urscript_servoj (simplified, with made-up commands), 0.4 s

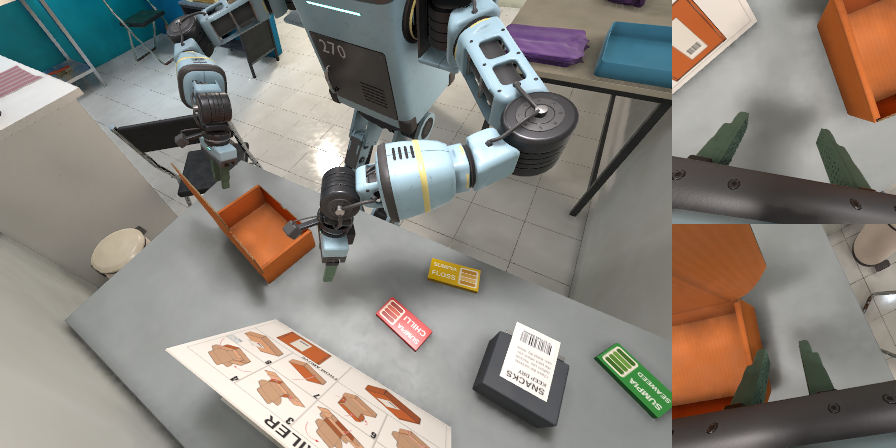R joints 96 30 -94 101 58 -78 78, 530 -119 119, 34 -3 -94, -4 -100 1, 34. L joints 94 57 -92 102 75 -64 9, 516 290 110, 23 -13 -96, -62 -78 -4, 78. Torso joints 470. Base. Camera 699 587 700, -37 -47 -80, -69 72 -11
right: servoj([1.6735, 0.5233, -1.6385, 1.7542, 1.0069, -1.3592, 1.3544])
right: rq_move(176)
left: servoj([1.6387, 0.9932, -1.5974, 1.7821, 1.3016, -1.1153, 0.1607])
left: rq_move(75)
set_torso([0.470])
set_base([0.000, 0.000, 0.0000])

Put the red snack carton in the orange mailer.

left: servoj([1.6054, 1.0855, -1.5868, 1.6594, 1.4630, -1.1053, -0.4058])
